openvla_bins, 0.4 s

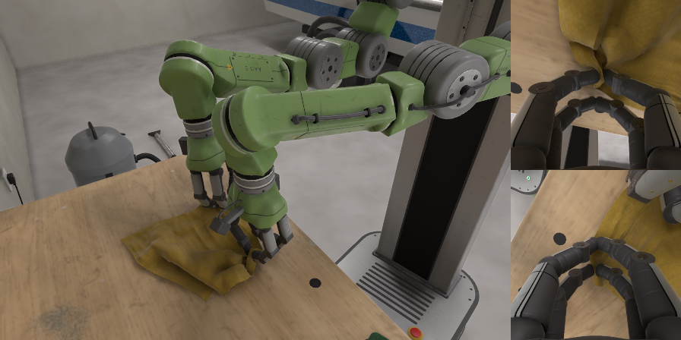R -63 58 693, 16 83 53, -33 55 -77, 0, tips 18 -2 147, 18 7 148, -18 6 147, -18 -8 147. L 11 134 626, 8 78 62, -74 -37 56, 0, tips 18 12 144, 18 -3 140, -18 -5 141, -18 5 141. Camera 1364, -3 -82 -58

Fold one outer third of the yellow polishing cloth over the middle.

128 128 128 128 128 128 0 128 128 128 128 128 128 128 128 128 128 128 128 125 127 130 128 128 128 0 128 126 127 128 129 127 128 130 127 128 126 127
